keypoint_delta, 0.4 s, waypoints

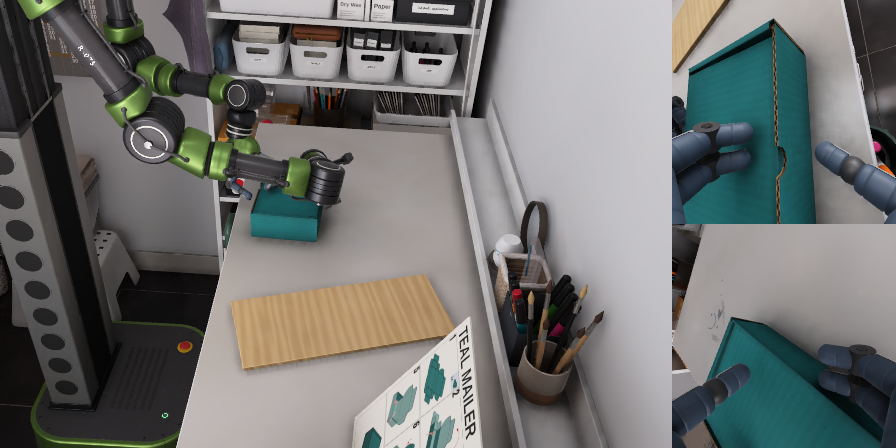R 7 850 1309, 14 76 64, 46 52 -72, 54, tips 0 -36 133, 12 35 134, -12 35 134. L -139 875 1297, 43 74 -52, -79 58 19, 48, tips 0 33 130, 12 -32 130, -12 -33 129. Base. Camera 923, 3 59 81, 100 -5 0

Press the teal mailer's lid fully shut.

R505481492506506491496495507t500508496i500492496m500491497 L499486501495503500503499498t500503504i500497504m500501507 B500500500
